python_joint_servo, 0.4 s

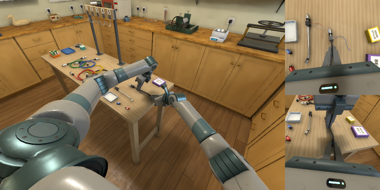R joints 54 -19 -66 50 -125 38 -17, 658 410 819, 27 77 -58, 94 -33 0, 11. L joints 57 46 -53 74 44 -102 -70, 671 551 816, -2 38 -93, 100 6 0, 6. Torso joints 690. Camera 121 57 1422, 57 47 -67, 64 -77 0
right.servo_j([0.949, -0.325, -1.151, 0.880, -2.181, 0.670, -0.293])
right.gripper.move(0.011)
left.servo_j([0.991, 0.810, -0.927, 1.283, 0.774, -1.777, -1.228])
left.gripper.move(0.006)
torso.move(0.690)

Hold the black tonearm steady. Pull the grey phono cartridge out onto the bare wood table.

right.servo_j([0.939, -0.296, -1.154, 0.935, -2.196, 0.688, -0.265])
right.gripper.move(0.000)
left.servo_j([0.990, 0.810, -0.929, 1.279, 0.767, -1.775, -1.219])
left.gripper.move(0.000)
